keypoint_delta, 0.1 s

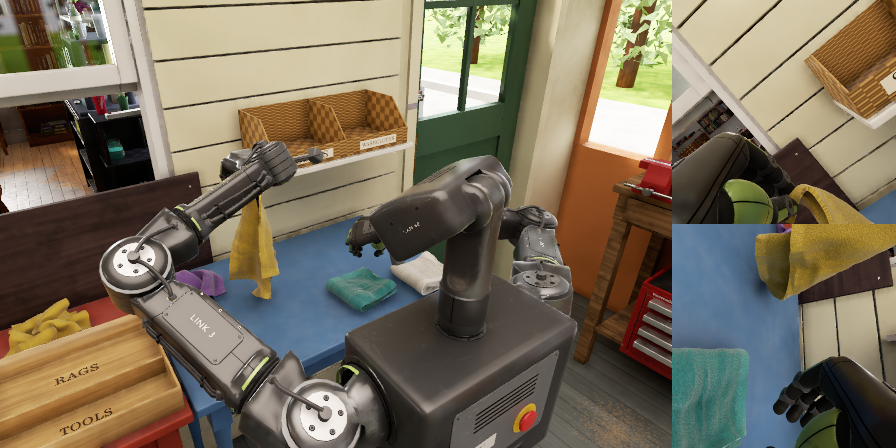R 71 612 1009, 12 83 55, -98 0 20, 30, tips 15 24 124, 21 69 126, 4 70 125, -13 70 122, -28 72 109. L -204 394 929, -28 86 42, 47 51 -72, 0, tips 16 -47 124, 20 -61 126, 6 -46 125, -13 -47 122, -28 -49 110. Base. Camera 1536, -1 46 89, 100 2 0

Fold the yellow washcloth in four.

R500500500495500501504500499t500500500i500500500m500500501r500500500l501500500 L500500500502502497498498503t503471485i500519493m499508495r500500500l500500500 B500500500
